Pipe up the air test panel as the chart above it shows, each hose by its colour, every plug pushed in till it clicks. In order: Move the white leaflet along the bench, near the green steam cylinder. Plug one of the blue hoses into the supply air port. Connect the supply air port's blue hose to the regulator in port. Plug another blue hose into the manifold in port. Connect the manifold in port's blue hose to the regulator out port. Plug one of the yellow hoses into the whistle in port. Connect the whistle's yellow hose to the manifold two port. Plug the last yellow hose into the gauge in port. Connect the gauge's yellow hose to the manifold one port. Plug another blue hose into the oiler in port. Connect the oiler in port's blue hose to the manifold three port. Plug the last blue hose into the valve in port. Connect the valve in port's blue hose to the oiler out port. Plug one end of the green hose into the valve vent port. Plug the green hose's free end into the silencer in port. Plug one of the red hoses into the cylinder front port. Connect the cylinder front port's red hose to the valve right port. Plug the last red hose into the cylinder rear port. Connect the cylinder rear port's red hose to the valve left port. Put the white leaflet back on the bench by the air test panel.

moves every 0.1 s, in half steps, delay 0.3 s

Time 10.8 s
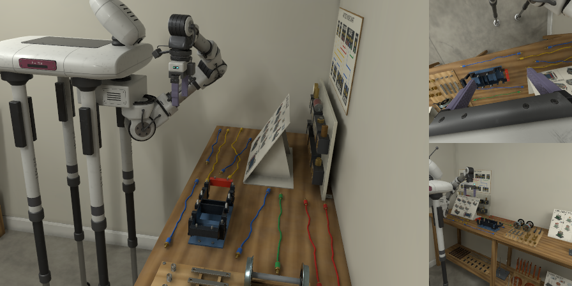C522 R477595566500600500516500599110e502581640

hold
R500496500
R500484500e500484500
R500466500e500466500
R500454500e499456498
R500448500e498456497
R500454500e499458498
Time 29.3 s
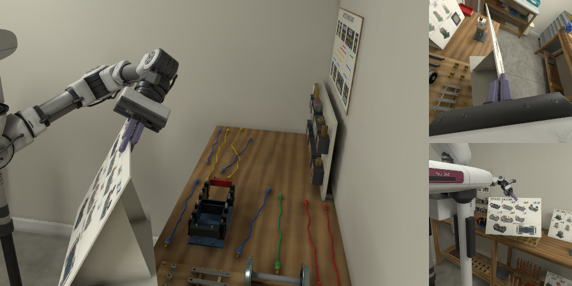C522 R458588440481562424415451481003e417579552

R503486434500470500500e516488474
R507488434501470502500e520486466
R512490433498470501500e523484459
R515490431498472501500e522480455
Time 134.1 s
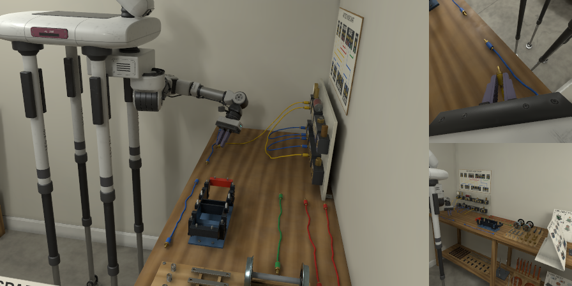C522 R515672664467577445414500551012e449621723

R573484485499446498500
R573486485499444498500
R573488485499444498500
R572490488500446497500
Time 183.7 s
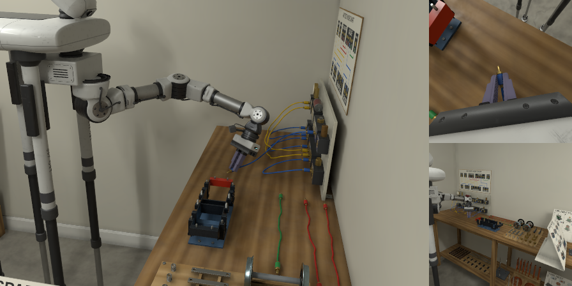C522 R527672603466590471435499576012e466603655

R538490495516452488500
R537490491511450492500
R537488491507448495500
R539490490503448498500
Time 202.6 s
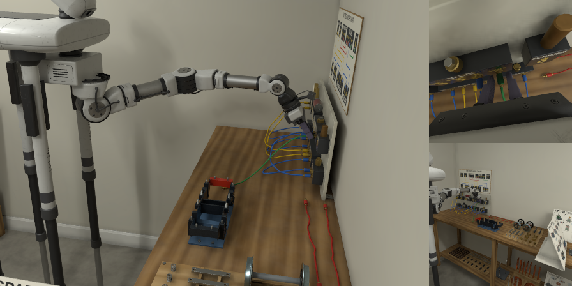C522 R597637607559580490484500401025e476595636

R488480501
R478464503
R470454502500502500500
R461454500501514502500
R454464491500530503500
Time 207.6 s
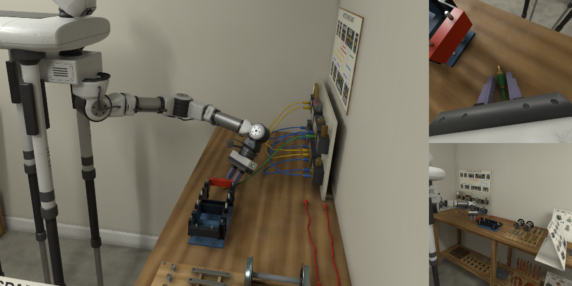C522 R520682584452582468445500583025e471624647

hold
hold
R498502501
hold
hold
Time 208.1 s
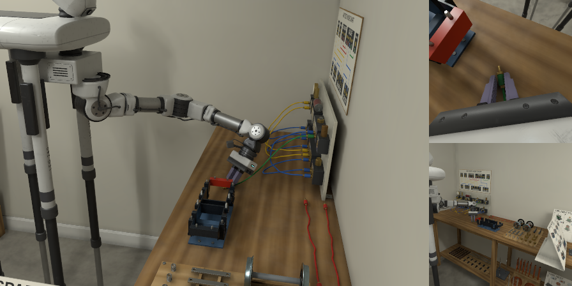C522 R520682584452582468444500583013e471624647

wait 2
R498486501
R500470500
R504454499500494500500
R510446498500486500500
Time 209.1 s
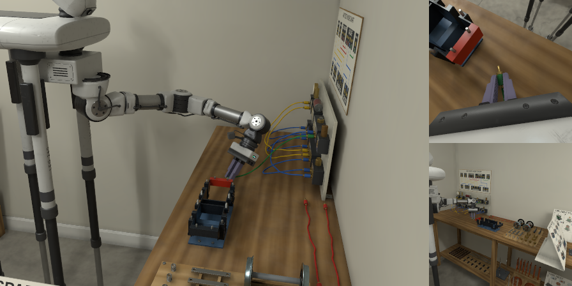C522 R522671584456582463436500576012e470619650

R540466498500448500500
R540468498500448500500
R540468498499448498500e483476522
R542466500499448498500
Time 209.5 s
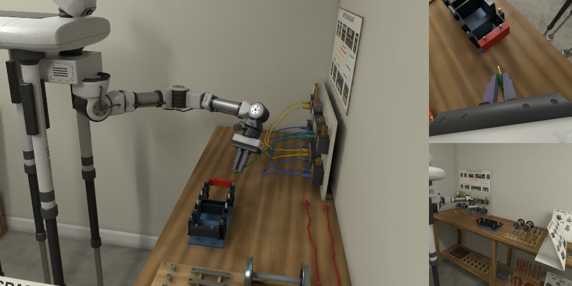C522 R530663583473582450412500547012e467616654

R543466499499448498500
R543468499499450498500
R543470502500450500500
R544470503500448500500
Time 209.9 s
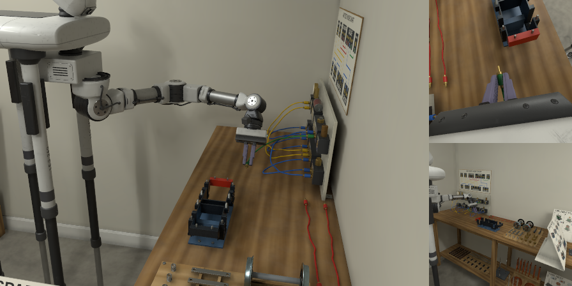C522 R539656583494582443400500510012e463611658

R545470505499448498500
R545470505499448498500
R547472504499448498500
R547472504500448500500
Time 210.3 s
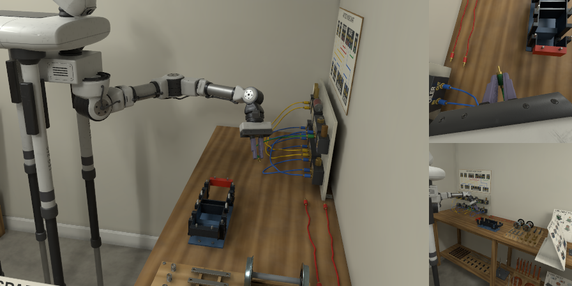C522 R549649584516582445404500472012e462604660

R545472505500450500500
R546472507502450499500
R547476508502448499500
R547476508499448498500
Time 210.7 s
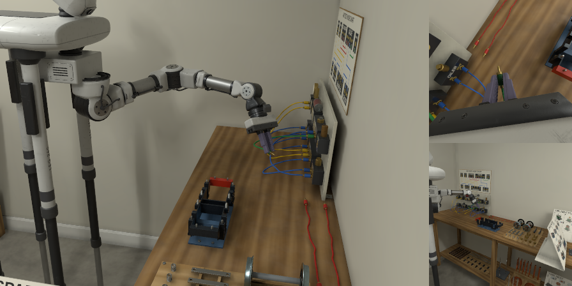C522 R559643585535582455422499438012e462595658

R546476509499448498500
R545478508502448499500e518464456
R546480507502450499500e525486456
R546484507500454500500e529504458
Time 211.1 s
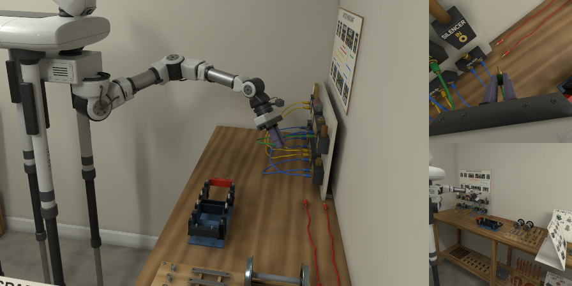C522 R569638586550582471451499413012e464583651

R547494504500468500500e530514459
R545504498502484499500
R535508495
R524506495499498498500
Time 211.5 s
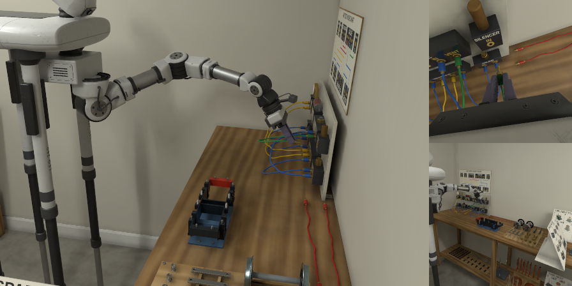C522 R579635588556582489481500402012e470583641

R513502498
R507500500500500500500
hold
hold
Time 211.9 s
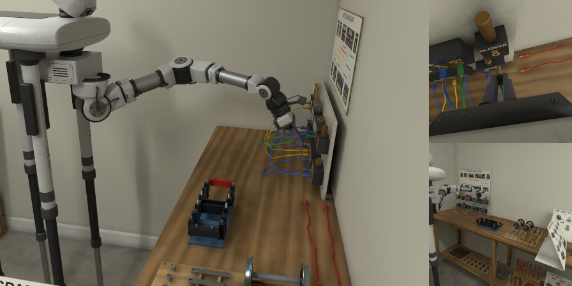C522 R585636587557582490484500401012e473586636

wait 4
R500502500
hold
R500502500
hold
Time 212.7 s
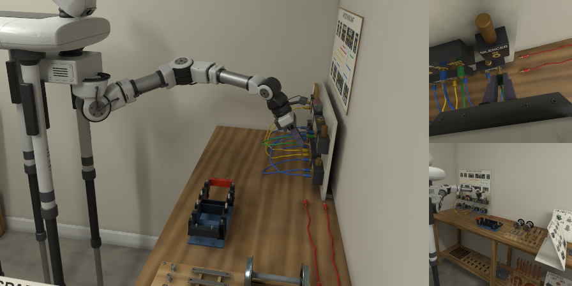C522 R585636587557582491484500401012e474586636

hold
R509500499
R519502496500500497500
R523502494
R524500495500498497500
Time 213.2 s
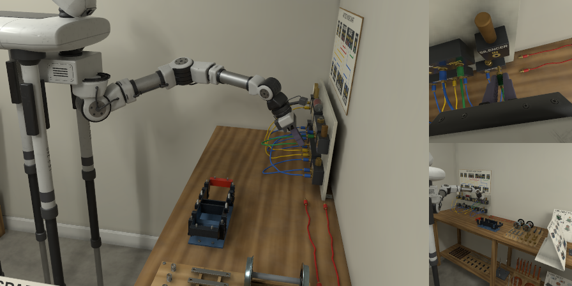C522 R585637587557582491484500401012e474587635

R522498497
R519500496
R521500495499500498500
R524500495
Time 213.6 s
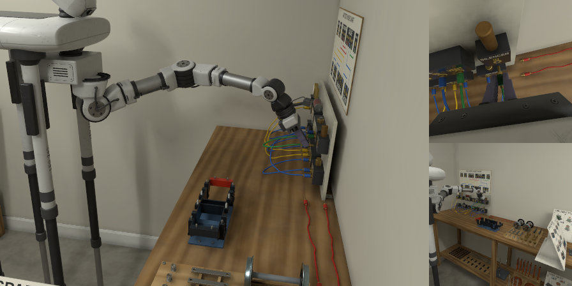C522 R590637586558581491484500401012e477589631

R527502496
R524502495
hold
hold
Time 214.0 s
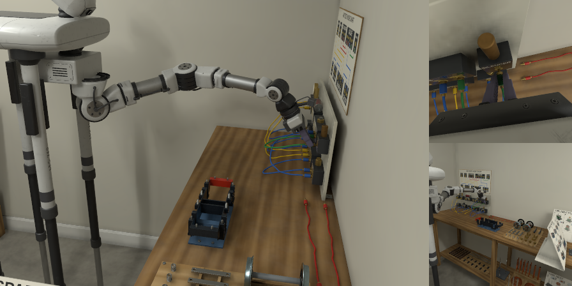C522 R594637585558581491484500401012e478591627

R509502499
R504502499
R500502500
R497502500
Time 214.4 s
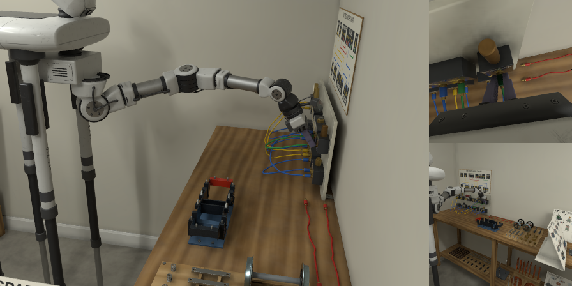C522 R595637585557582491485500401012e479591626

R497502500
hold
hold
R497502500501500502513
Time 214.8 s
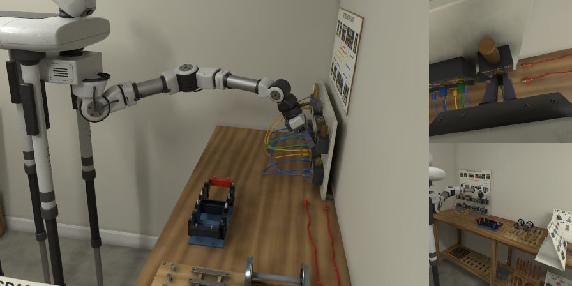C522 R595637585559580491485500401012e478590628

hold
hold
hold
R494492502
R490482502
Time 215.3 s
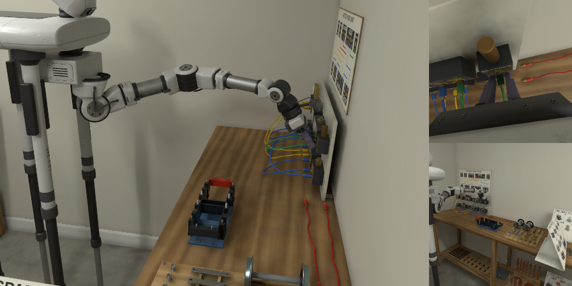C522 R594637585558581491485501401025e478590627

R480468502
R469454505
R453450503498496501500
R434456500498490501500e466458541
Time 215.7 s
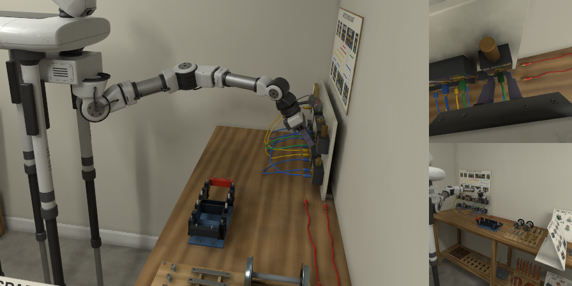C522 R592633585558581491485501401025e477588630

R420464498498484501500e465476551
R412468496500482500500e470500555
R405474494501482502500e475514552
R404476492500480503500e476506542
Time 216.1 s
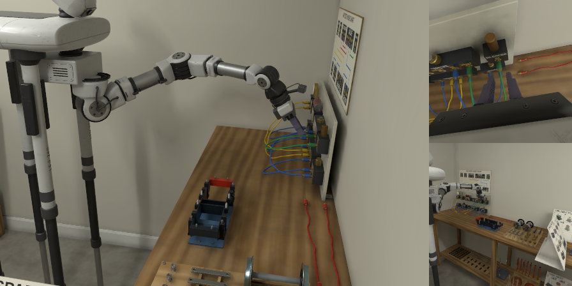C522 R578624585559581495491500400025e470580639

R404480492498480501500e477504536
R403486490498480501500e479504529
R403494490500480503500e479492522
R401500489500480503500e487500516
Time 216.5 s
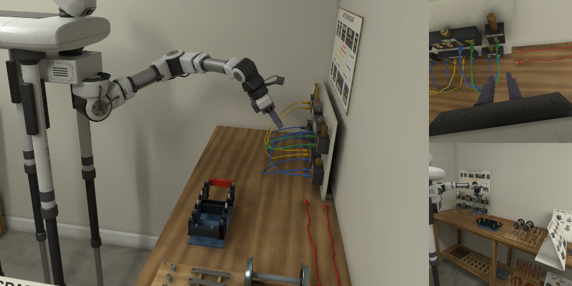C522 R558618584559581503505500400025e464581649

R401508484501480502500e495512513
R402520483500480503500e497508507
R407530482500480503500
R413540481500480503500
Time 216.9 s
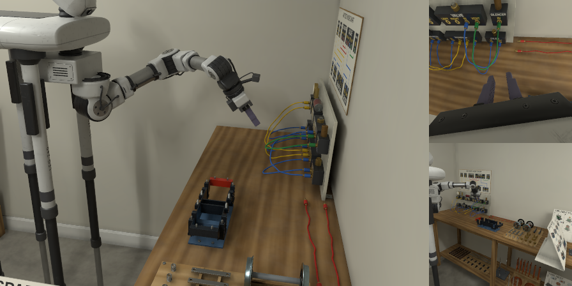C522 R536618582558581512520500402025e461582653

R419552479500480503500
R425564477500480503500
R436562479500482503500
R454552483501486502500
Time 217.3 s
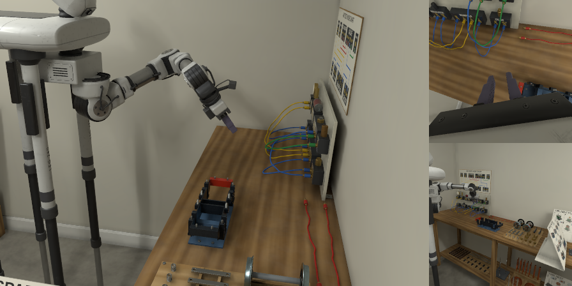C522 R516627577554581520536500407025e461581652

R471534491501492502500
R488516496
hold
hold
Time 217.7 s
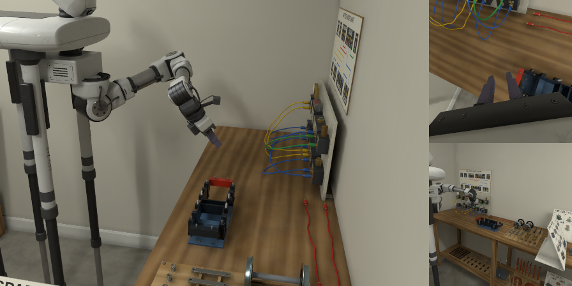C522 R507637574552582525544500410025e465583648

B501500500
B508500500
B520500500
B534500500
B546500501
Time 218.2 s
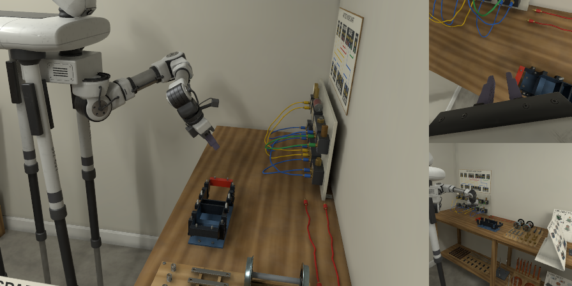C522 R507637574552582525544500410025e466583648

B554500501
B560500501
B561499500
B559499500
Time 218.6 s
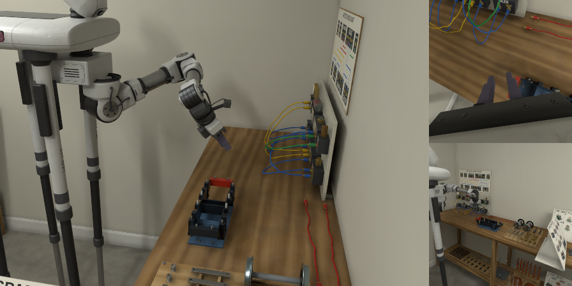C522 R523637572552582525544500410025e484583645

B554500501
B545500501
B534500501
B520500500
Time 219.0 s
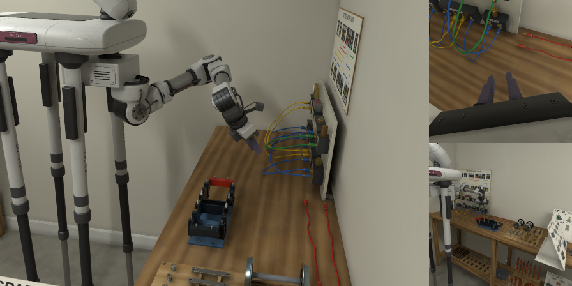C522 R549637568551582526544501410025e509583641

hold
R496496501499500498500
hold
hold
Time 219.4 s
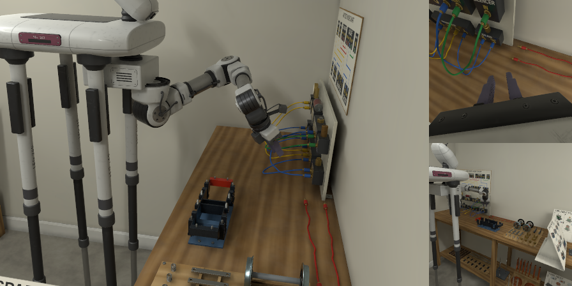C522 R562638566551582526544501410025e519583640

hold
hold
hold
R514502492500488500500
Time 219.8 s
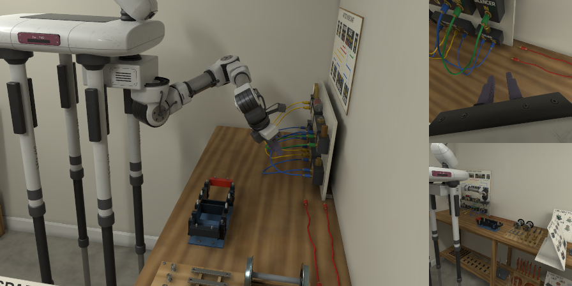C522 R561637566552582525544500410025e519583640

R531508485500476500500
R546518475500462500500
R554528469500452500500
R556536468502448499500e548512408
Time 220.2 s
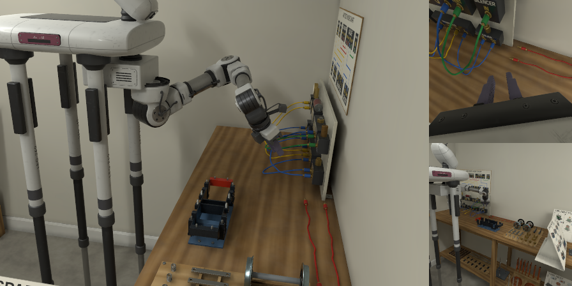C522 R563637565550582528549500413025e522583636

R555542471502448499500e538504407
R551546471499448498500e533512411
R549552473499448498500e529522413
R545558473500448500500e525528414
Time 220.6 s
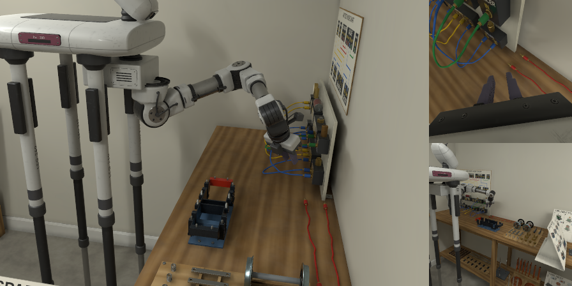C522 R574644559537582544576501436025e532585616

R540560474500452500500e519528416
R531560481499462498500e512522430
R519558489500476497500
R509546496499488498500
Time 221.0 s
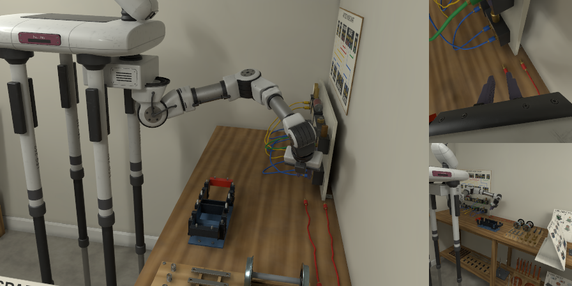C522 R584656553516582555595501470025e537591597

R503534498
R500518500
R499508498
R500502500
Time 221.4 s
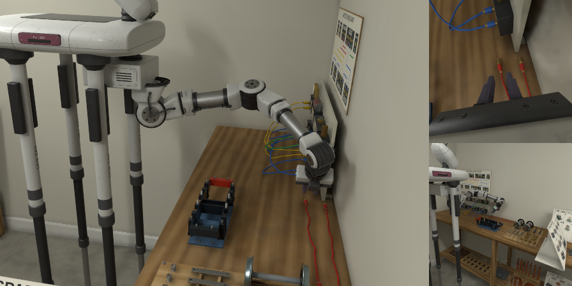C522 R588667551508582557599500486025e538596591

hold
hold
hold
hold
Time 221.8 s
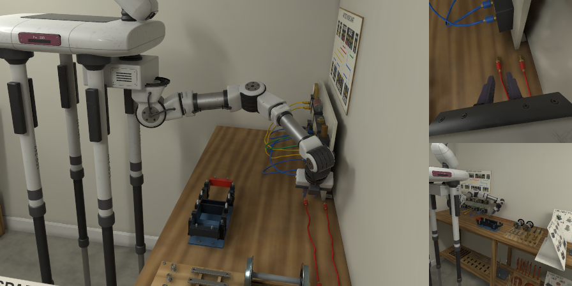C522 R588669550508582557599500486025e538596591

hold
R499500498
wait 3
R500514517
R501530536502498499500
R503544549502494499500
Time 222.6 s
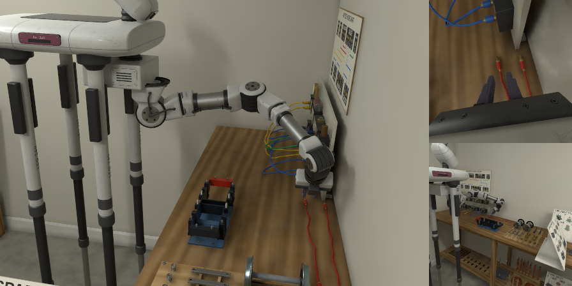C522 R588669550508582557599500486025e538596591

R503548549500494500500
R503542535
R501534519
R500524507
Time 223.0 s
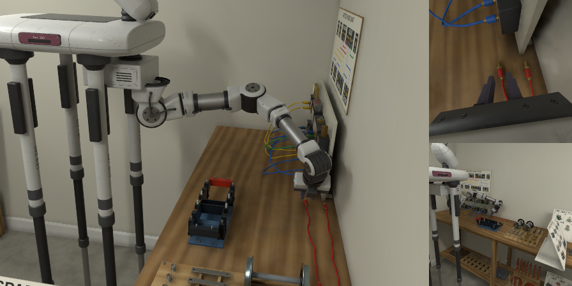C522 R588677559507582557599500489025e539600597

R500516503
R500508500
hold
R500504500500500500475
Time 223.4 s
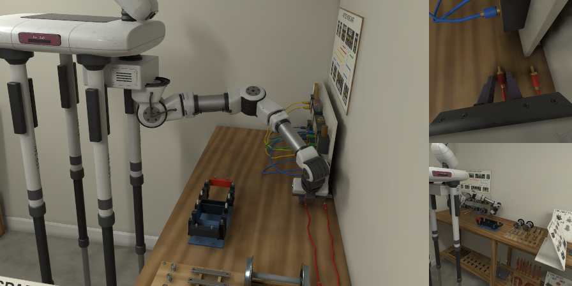C522 R588682562507582557599500489025e539602598

hold
hold
hold
hold
hold
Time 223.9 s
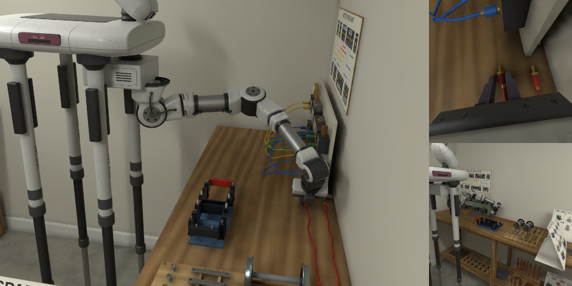C522 R588682562506582557599500489013e539602598

hold
hold
hold
hold
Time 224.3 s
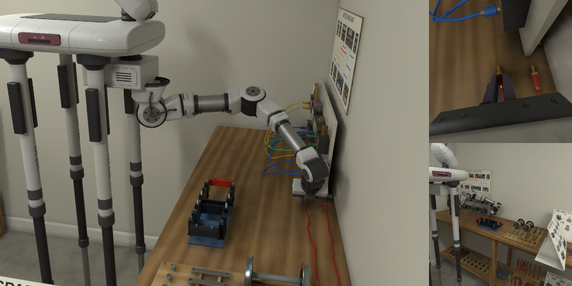C522 R588682562507582557599500489012e539602598

R500488500
R500470500
R498446504500502500500
R492428506500506500500
R485412513500512500500
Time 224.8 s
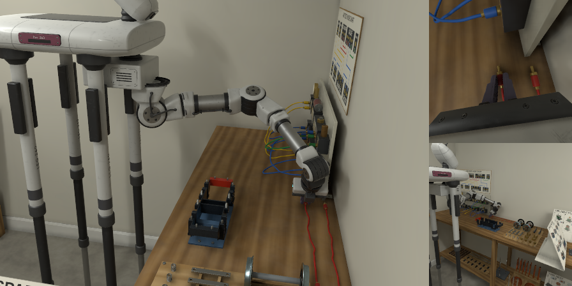C522 R588679562507582557599500489012e539601599

R477406519501516502500
R471404525501518502500
R471404528501520502500
R469406532501520502500
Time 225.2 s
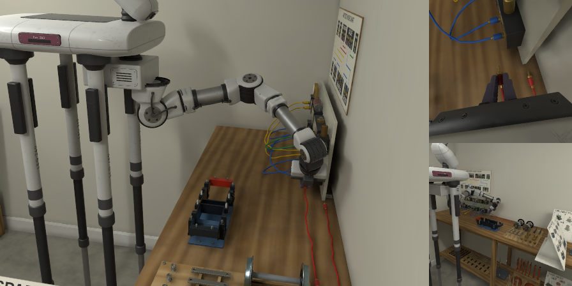C522 R584659565513582556598500479012e535588606

R468408535501520502500
R466410539501520502500e456458563
R464412543498520501500e456476573
R463412548498520501500e449476573
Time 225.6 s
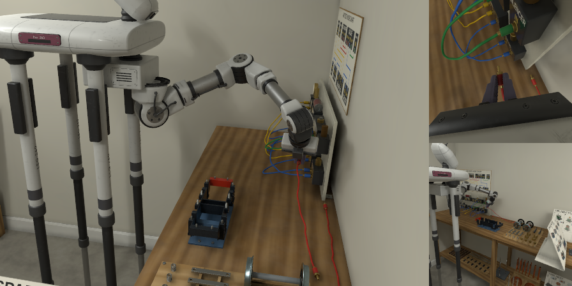C522 R578641571520582554594500465012e526573617

R462414551501520502500e450488572
R460416555501520502500e446492572
R462420561500520500500e435484571
R460424565500520500500e426482569
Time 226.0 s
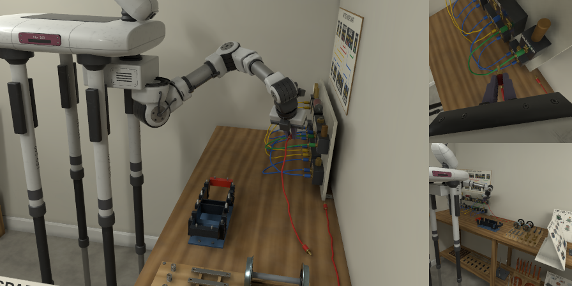C522 R570622581528582550587500451012e516568633

R460428568501520502500
R460432572501520502500
R460436575501522502500e421514568
R460442579500522500500e430536567
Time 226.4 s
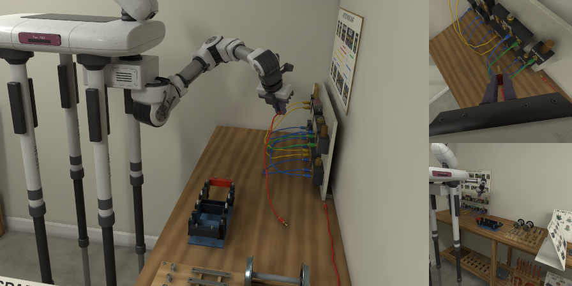C522 R560603597537582544577500436012e500565648

R461446584500520500500e430542564
R463452587501520502500e414530556
R464458591501520502500e397516545
R466466595500520500500e386514539
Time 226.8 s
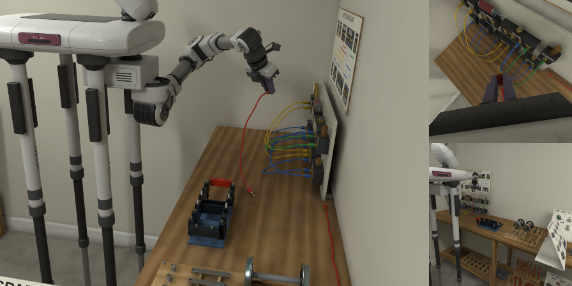C522 R553592612543582538567499426012e484571663

R472472598500520500500e391522533
R475482601500520500500e409540530
R481490601500522500500e422548525
R488500604500522500500e424540517
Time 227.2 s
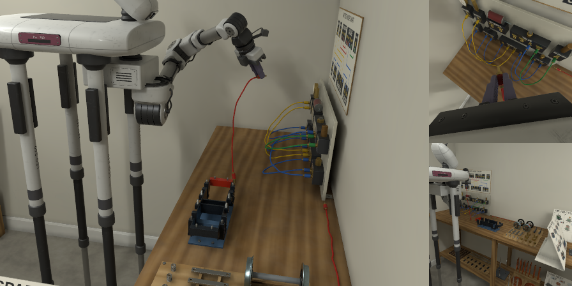C522 R545585632548582531555500416012e461575672

R495510604503520500500e431532510
R509524599503520500500e455546512
R521538593500522500500
R533550585500522500500
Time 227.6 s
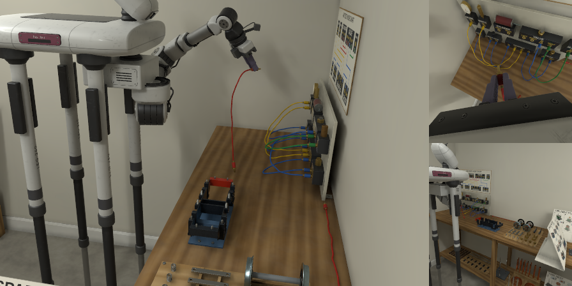C522 R542584654553582523541500409012e445584676

R541556576500520500500
R553564561502520499500
R562570547502522499500
R570574534501522502500
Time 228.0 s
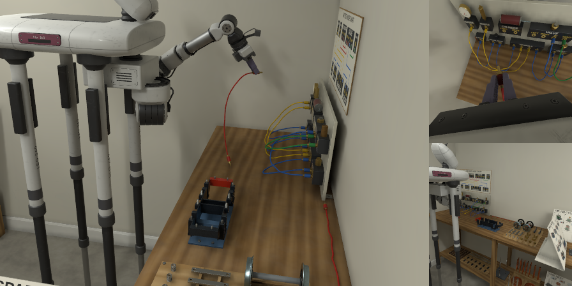C522 R549594673556582514525500403012e444597679

R574574526501520502500
R578574516502520499500
R581572507502522499500
R582570498500522500500
